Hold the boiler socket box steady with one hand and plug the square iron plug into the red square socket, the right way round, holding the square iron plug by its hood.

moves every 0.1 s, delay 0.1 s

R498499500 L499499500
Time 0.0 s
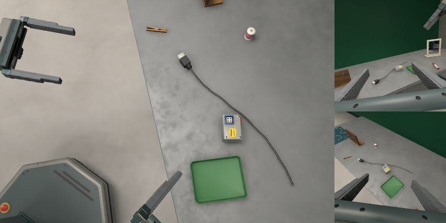C575 R521646244544573552573505432128e508635135 L440678332599507485485498401128e308726335

R498501500e502504502 L499502500
R498508500e501509501 L499508500e500509500
R499516499e500517500 L498516499e500517500
R499524499e498522498 L498524499e499524498
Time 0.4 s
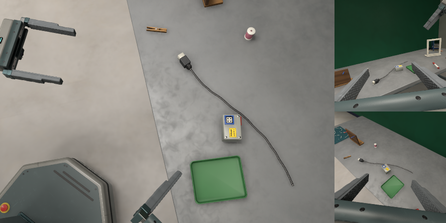C575 R521648244543573552573506432128e508635135 L440679332599507485485497401128e308727335

R499529499e496522495 L498529499e498527497
R498529499e497522496 L499529500e498527497
R498525499e499523499 L499525500e499525499
R498522500e501524501 L499523500e500523501
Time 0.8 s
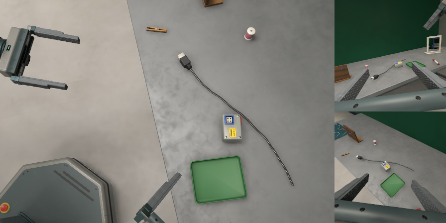C575 R521659244543573552573505432128e507643133 L440690332599507485485497401128e307736334

R499522500e501525502 L499523500e500523501
R499523500e502525502 L498523500e500524501
R499519500e505529506 L498519500e502523503
R498511499e508526509 L498511499e504517504
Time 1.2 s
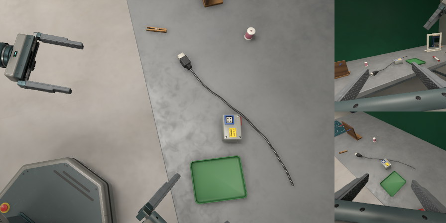C575 R521667244543573552573505432128e507651133 L440698332599507485485497401128e307745334

hold
L499500500
hold
hold
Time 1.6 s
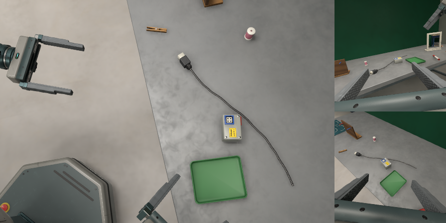C575 R521669244543573552573506432128e508658135 L440700332599507485485498401128e308749335

hold
R500501503501501502460 L501500500500500500460
R501502506502502504460 L503501501500501501460
R503504511503503508460 L506502503501501502460
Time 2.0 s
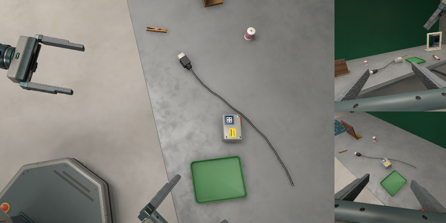C575 R521670244543573553572507431107e508658135 L440700332599507485485497401111e308749335

R505506516505504511466 L509504505501502503462
R507508521506505515500 L512505506502502503500
R507510525507506518500 L513506507502503504500
R507511527507507519500 L514506508502503504500
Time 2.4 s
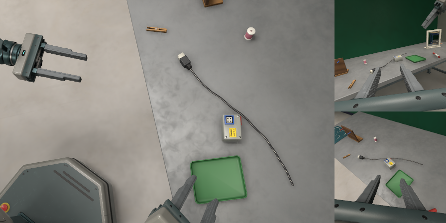C575 R524672251534576555567522429058e512661139 L444702334598511482482498402058e311747338

R507512529507508520500 L515506509502503505500
R507512530506508520500 L515506508502503505500
R507513530506508520500 L515506508502503505500
R506513531505508520500 L515506508502503505500
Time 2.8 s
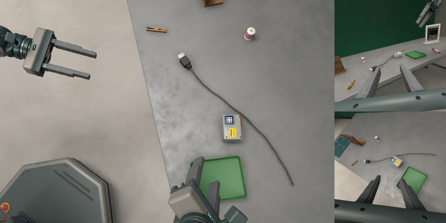C575 R527677261520579559551543426058e518668149 L450705337596517479479500402058e316744342

R505514532504509520500 L515506508502503505500
R504514533504509520500 L515506508502503505500
R504515534503509519500 L515506508502504505500
R503516534502509519500 L515506508502504505500
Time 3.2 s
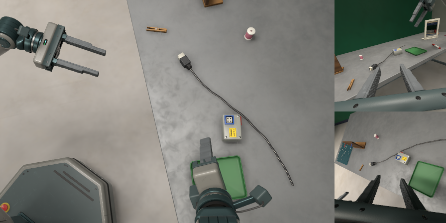C575 R529683273506579561530557424058e523676160 L456707340594524475475500403058e322740346

R503517535501510519500 L515506508502503505500
R502518536501510520500 L515506508502503505500
R501518537500510520500 L515505508502503505500
R500519537499510520500 L515505508502503505500
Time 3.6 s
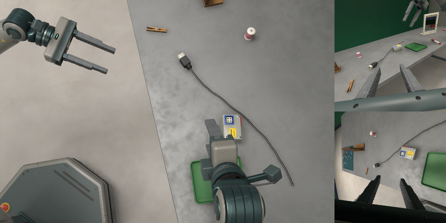C575 R531689286493578562506563422058e526684173 L462710343591530472470501405058e329736350

R499520538498510519500 L515506508503503505500
R499521538498511519500 L515505508503503505500
R498521539497511519500 L514506508502503506500
R497522539497512518500 L515505508502503506500
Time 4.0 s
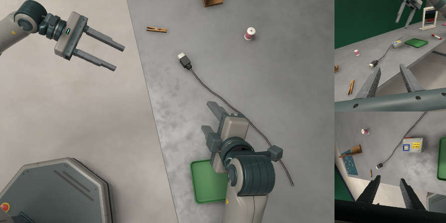C575 R531697300481577562480558421058e527690187 L468712346588537469466502406058e336731352

R496523540496512518500 L515505508502504505500
R495524540495512518500 L515505508503504505500
R494524540494512517500 L514506508503504506500
R493525541493512517500 L515505508503503506500
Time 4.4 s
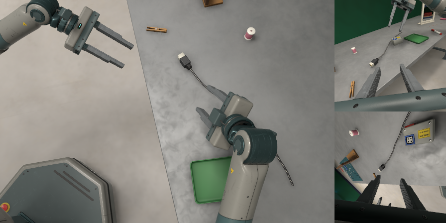C575 R530706314472575560456546423058e526696200 L474715349583544466461502408058e343726355

R493525541493513516500 L514505508502503506500
R492525541493513516500 L515505507502503505500
R491526541492514515500 L515504508502503505500
R491527541491514514500 L515505508503503506500
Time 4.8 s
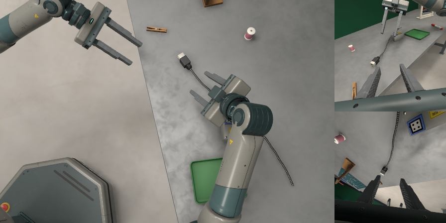C575 R528715329466574558437528428058e524699215 L480717352578550463457501410058e352720356

R491526540491514513500 L514504508503503506500
R492523536492514512500 L512504507502503505500
R492520531492512510500 L510504505502503504500
R494515523494510507500 L508502504502502503500
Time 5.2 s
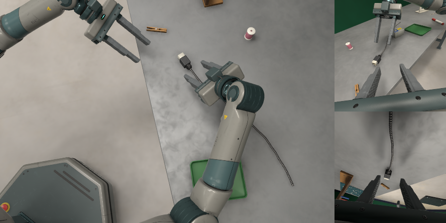C575 R525725343463574556422508438058e519702229 L485719355573556462453500412058e360713357

R495510516496507505500 L505501503
R497505508 L502499502501500501500
hold
hold
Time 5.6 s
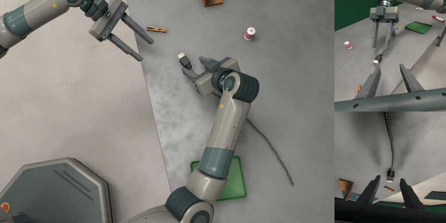C575 R524729349462574555417500444058e517702236 L487720356571559461452500412058e364710357

hold
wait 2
R498497500
L498498499
R498497499
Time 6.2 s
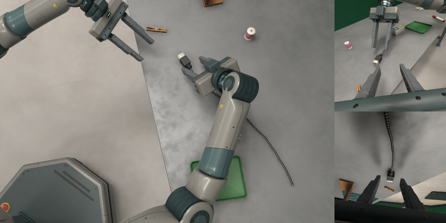C575 R524729349463574555417500444058e517702236 L487720356571559461452500412058e364710357

R498498499
L498499500
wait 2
R497503503
R495508506
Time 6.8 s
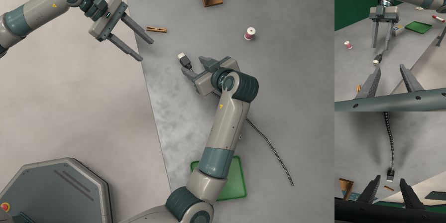C575 R523729349463574555417500444058e517702236 L487720356571559461452500412058e364710357

R491514510
R489518513500499500500
R489518513
R491516511
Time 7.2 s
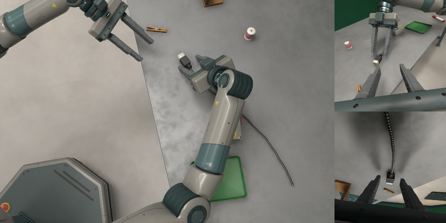C575 R521734353462574555418500443058e515704238 L487720356571559462452500412058e364710357

R493511508
R495507505
hold
R498500501
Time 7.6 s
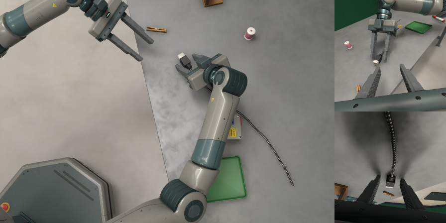C575 R519738356462574555418500443058e513706241 L487720356571559461452500412058e364710357

hold
R499499500500500500460
R499499499500500500460
R498498499500500500462
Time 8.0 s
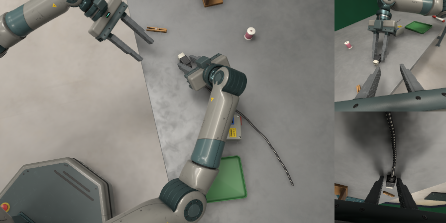C575 R519738356462574555418500443025e513706241 L487720356571559461452500412058e364710357

hold
hold
R499499500
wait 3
R498496498500499499500
R496494497500498499500
R493491495500494500500
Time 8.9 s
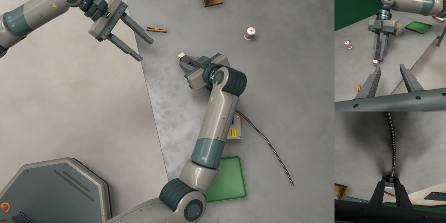C575 R519738356462575555418500443025e513706241 L487720356571559461452500412058e364710357

R490491492500491500500
R486492490500487500500
R483495488500484500500
R482497486500482500500
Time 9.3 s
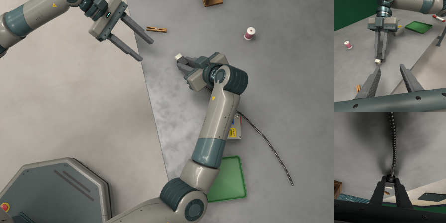C575 R516736353457575551424500435025e513704242 L487720356571559461452500412058e364710357

R482498486500481500500
R483500486500482500500
R485501487500484500500
R489504490500488500500
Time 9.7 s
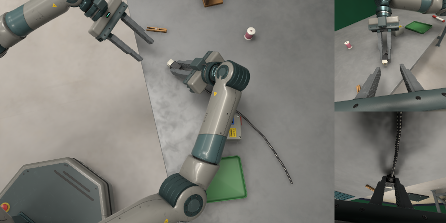C575 R510736349447575540441501420025e513702245 L487720356571559461452500412058e364710357

R492505493500492500500
R494505496499495500500
R496503497
hold
